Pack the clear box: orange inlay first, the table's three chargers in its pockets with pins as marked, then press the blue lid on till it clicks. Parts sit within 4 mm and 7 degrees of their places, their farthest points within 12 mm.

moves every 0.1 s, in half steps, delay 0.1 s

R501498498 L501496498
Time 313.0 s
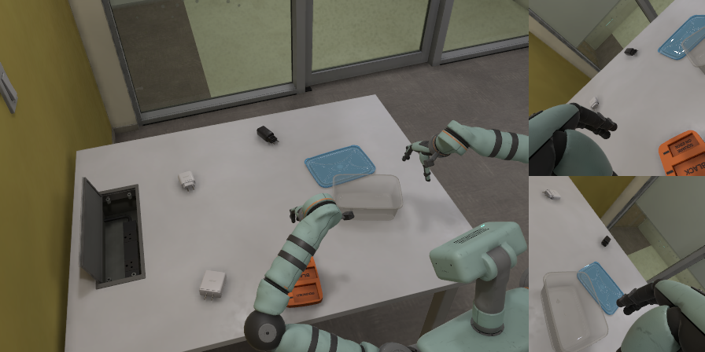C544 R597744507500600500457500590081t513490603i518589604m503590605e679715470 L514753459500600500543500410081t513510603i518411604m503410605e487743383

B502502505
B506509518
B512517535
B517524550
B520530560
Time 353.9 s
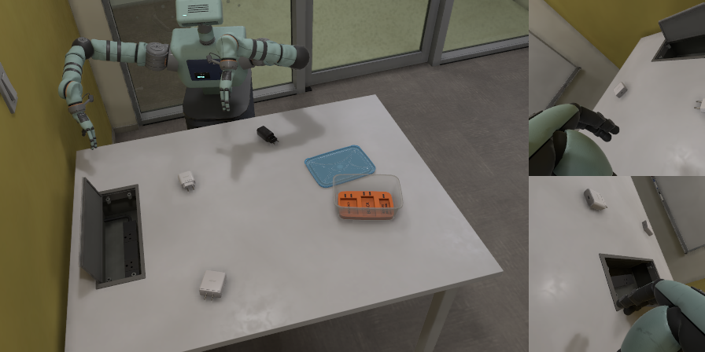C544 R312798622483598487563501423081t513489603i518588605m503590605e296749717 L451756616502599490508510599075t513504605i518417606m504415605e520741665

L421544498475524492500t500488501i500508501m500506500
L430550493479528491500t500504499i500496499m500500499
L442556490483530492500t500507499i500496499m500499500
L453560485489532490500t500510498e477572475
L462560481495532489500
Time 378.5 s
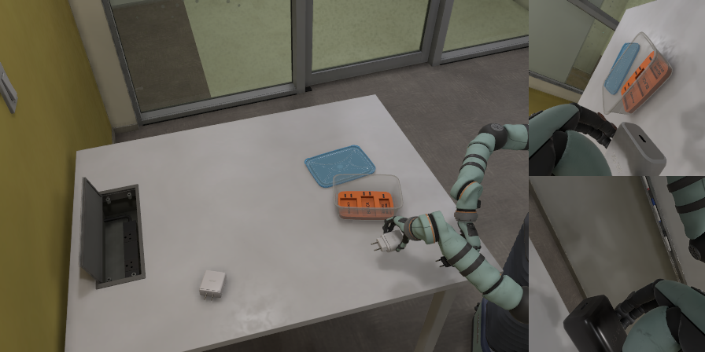C544 R633806471470595488531497405036t513513605i517562605m504562605e676764561 L580786474473596500526507404050t513493604i518431606m503430605e648770410

B487541487
B488538488
B489536489
B489533490
B490530491
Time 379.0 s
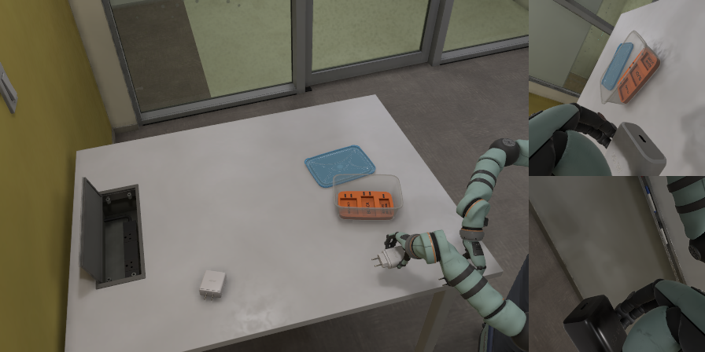C544 R631806455469595489526497404036t513513605i517562605m504562605e678764542 L578786460473596501521507403050t513493604i518431606m503430605e643770392

B491527491
Lt500479497m501509498 B493524492
B494520494
B494517495
B495514495
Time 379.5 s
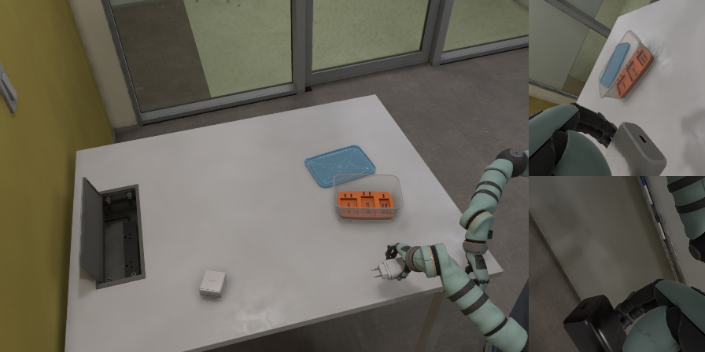C544 R629806444469595490524498403036t513513605i517562605m504562605e679764529 L576786451473596502518507402050t513493604i518431606m504431605e639770380

B497512496
B498508498
B498505499
hold
hold
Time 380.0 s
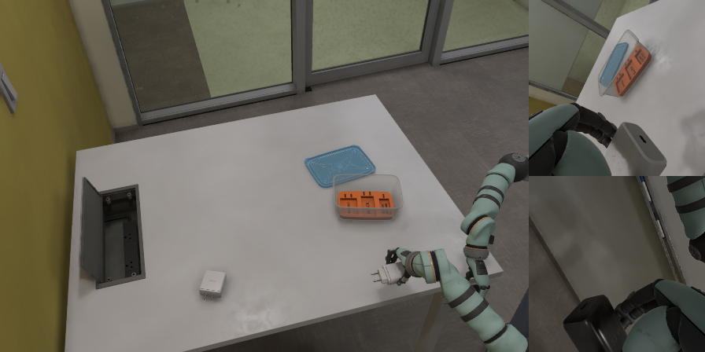C544 R628806440469595490523497403036t513513605i517562605m504562605e680764524 L576786448473596502517507402050t513494604i518431606m504431605e638770376

hold
hold
hold
hold
Lt502479498 B501503497
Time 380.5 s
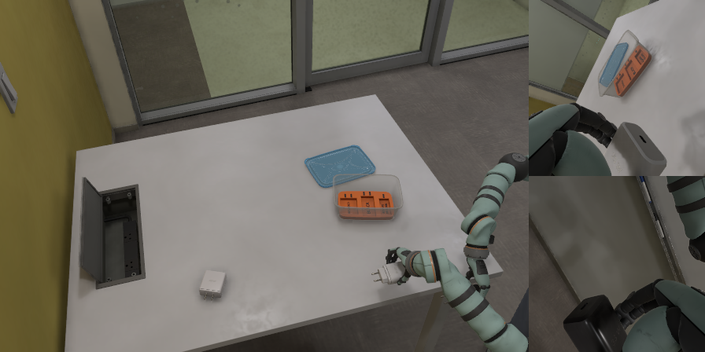C544 R628806440469595490523497403036t513513605i517562605m504562605e680764524 L576786448473596502517507402050t513494604i518431606m504431605e638770376

B502509493
B503515488
B504520483
B506526478
B507532473
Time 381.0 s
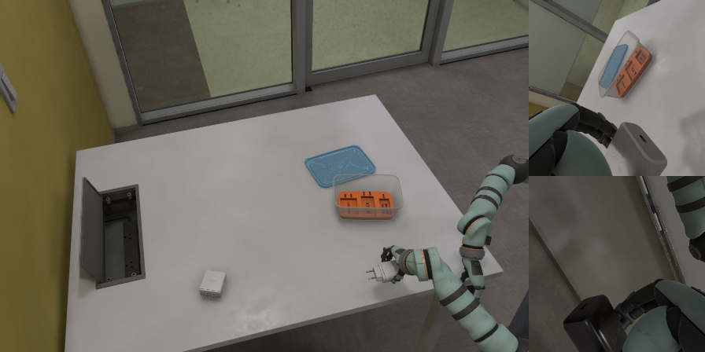C544 R624806440468595492518497402036t513513605i517562605m504562605e679764522 L572786450473596503513507401050t513494604i518431606m504431605e632770375

B508537469
B509541465
B511545461
B512550457
B513554454
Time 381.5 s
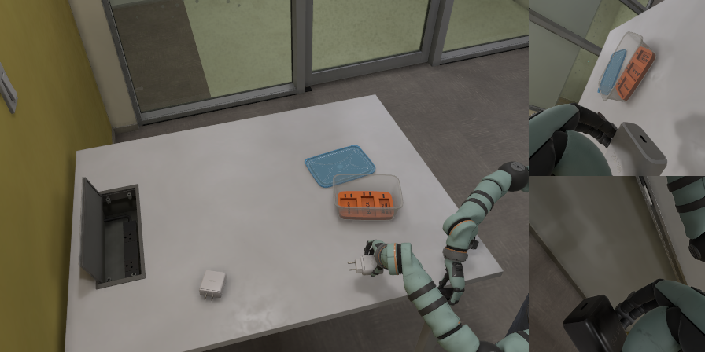C544 R607806440468595496503497400036t513513605i517562605m504562605e673764512 L557786457474596507498507400050t513494604i518431606m504431605e604770375

Rt502529492i501482495m500489496 B514558451
B515560449
B516563446
B517566444
B518568442
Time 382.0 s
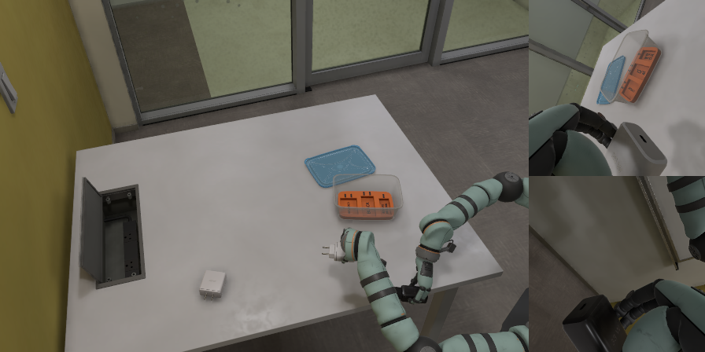C544 R588806443467595502485497401036t513513605i518562605m504562605e667764503 L541786469476596512480507402050t513494604i518431606m504431605e577770379

B518569441
B518570441
B518570440
B518570440
B518570440
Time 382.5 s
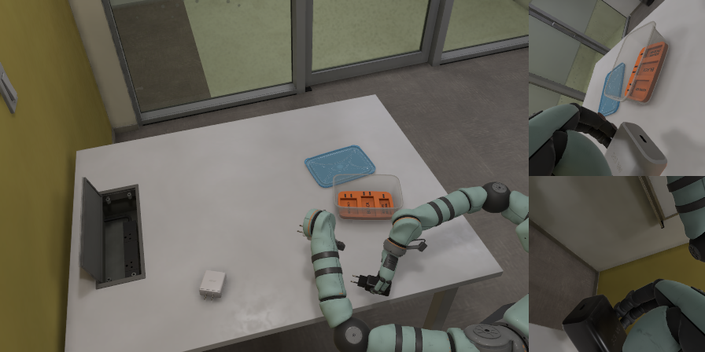C544 R564806452469595510463498407036t513513605i518562605m504562605e655764493 L524786488479596517459507409050t513494604i518431606m504431605e538770392

B518569441
B517568442
B517565444
B516563446
B515561448
